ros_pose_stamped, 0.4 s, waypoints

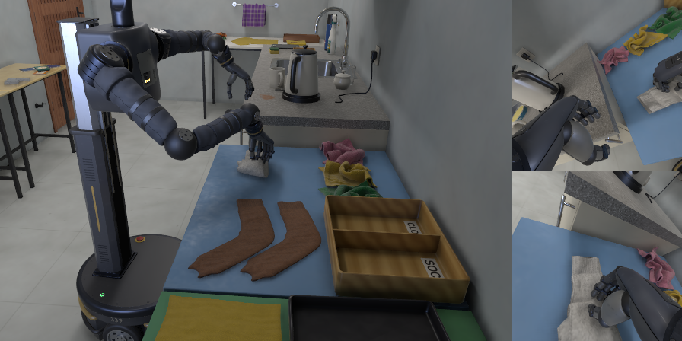R 501 42 24, -10 -10 -99, 47 87 -14, 12, tips 15 33 124, 21 60 125, 4 60 125, -13 61 122, -28 63 109. L 396 252 208, -8 -3 -100, -97 -25 8, 50, tips 15 -14 124, 21 -79 126, 4 -79 125, -13 -80 121, -28 -82 109. Base. Camera 697 -1381 670, -12 89 -43, 99 15 2
right_pose: {position: {x: 0.5006, y: 0.0424, z: 0.0242}, orientation: {x: -0.243, y: -0.967, z: 0.062, w: 0.038}}
right_gripper: {position: 0.0120}
right_thumb: {thumb_x: 0.0151, thumb_y: 0.0332, thumb_z: 0.1238}
right_index: {index_x: 0.0207, index_y: 0.0601, index_z: 0.1248}
right_middle: {middle_x: 0.0041, middle_y: 0.0604, middle_z: 0.1249}
right_ring: {ring_x: -0.0126, ring_y: 0.0609, ring_z: 0.1218}
right_little: {little_x: -0.0280, little_y: 0.0630, little_z: 0.1089}
left_pose: {position: {x: 0.3960, y: 0.2525, z: 0.2078}, orientation: {x: 0.789, y: -0.612, z: -0.023, w: 0.036}}
left_gripper: {position: 0.0504}
left_thumb: {thumb_x: 0.0149, thumb_y: -0.0139, thumb_z: 0.1244}
left_index: {index_x: 0.0208, index_y: -0.0792, index_z: 0.1255}
left_middle: {middle_x: 0.0041, middle_y: -0.0794, middle_z: 0.1252}
left_ring: {ring_x: -0.0128, ring_y: -0.0797, ring_z: 0.1212}
left_little: {little_x: -0.0277, little_y: -0.0818, little_z: 0.1093}
base: {forward: 0.0000, left: 0.0000, turn_left: 0.000}

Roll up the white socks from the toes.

right_pose: {position: {x: 0.5008, y: 0.0409, z: 0.0249}, orientation: {x: -0.259, y: -0.966, z: -0.009, w: -0.006}}
right_gripper: {position: 0.0000}
right_thumb: {thumb_x: 0.0161, thumb_y: 0.0462, thumb_z: 0.1196}
right_index: {index_x: 0.0207, index_y: 0.0543, index_z: 0.1228}
right_middle: {middle_x: 0.0041, middle_y: 0.0574, middle_z: 0.1239}
right_ring: {ring_x: -0.0126, ring_y: 0.0560, ring_z: 0.1218}
right_little: {little_x: -0.0280, little_y: 0.0580, little_z: 0.1089}
left_pose: {position: {x: 0.3960, y: 0.2526, z: 0.2077}, orientation: {x: 0.789, y: -0.612, z: -0.023, w: 0.036}}
left_gripper: {position: 0.0503}
left_thumb: {thumb_x: 0.0149, thumb_y: -0.0140, thumb_z: 0.1244}
left_index: {index_x: 0.0207, index_y: -0.0789, index_z: 0.1255}
left_middle: {middle_x: 0.0041, middle_y: -0.0790, middle_z: 0.1252}
left_ring: {ring_x: -0.0127, ring_y: -0.0799, ring_z: 0.1212}
left_little: {little_x: -0.0275, little_y: -0.0817, little_z: 0.1091}
